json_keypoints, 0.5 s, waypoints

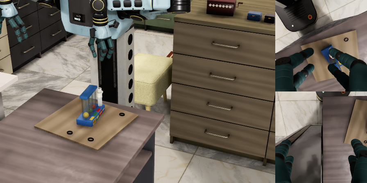R 481 -150 319, 0 0 -100, 0 100 0, 112, tips 19 -66 131, 19 66 131, -19 66 131, -19 -67 131. L 327 180 230, 0 0 -100, 42 91 0, 28, tips 19 22 131, 19 -22 131, -19 -22 131, -19 22 131. Base. Camera 1844 1011 979, -81 -36 -47, -40 91 0
{"right": {"points": [481.0, -149.8, 439.1, 480.7, -215.9, 319.2, 480.7, -84.2, 319.0], "thumb": [18.6, -65.8, 131.2], "index": [18.6, 65.7, 131.2], "middle": [-18.6, 65.7, 131.2], "ring": [-18.6, -66.5, 130.7]}, "left": {"points": [327.5, 179.9, 350.1, 337.4, 201.7, 230.1, 317.3, 158.3, 230.1], "thumb": [18.6, 22.2, 131.3], "index": [18.6, -21.8, 131.1], "middle": [-18.6, -21.9, 130.8], "ring": [-18.6, 22.0, 130.9]}, "base": [0.0, 0.0, 0.000]}

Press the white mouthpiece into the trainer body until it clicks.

{"done": true}
